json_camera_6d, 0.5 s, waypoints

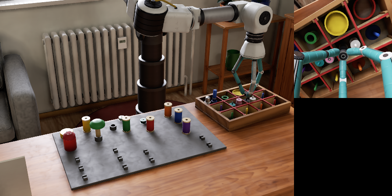R 374 -20 1380, 1 89 46, 87 23 -44, 15, tips 0 -13 199, 12 8 199, -12 7 199. Base. Camera 1534, -1 -89 -46
{"arm": {"position": [0.374, -0.020, 1.380], "rotation": [0.496, -0.404, 0.769, 0.868, 0.226, -0.442], "gripper": 0.015, "thumb": [0.000, -0.013, 0.199], "index": [0.012, 0.008, 0.199], "middle": [-0.012, 0.007, 0.199]}, "base": [0.000, 0.000, 0.000]}

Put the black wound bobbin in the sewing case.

{"arm": {"position": [0.374, -0.014, 1.383], "rotation": [0.496, -0.406, 0.768, 0.869, 0.224, -0.442], "gripper": 0.001, "thumb": [0.000, -0.004, 0.196], "index": [-0.001, 0.000, 0.194], "middle": [0.002, 0.001, 0.194]}, "base": [0.000, 0.000, 0.000]}
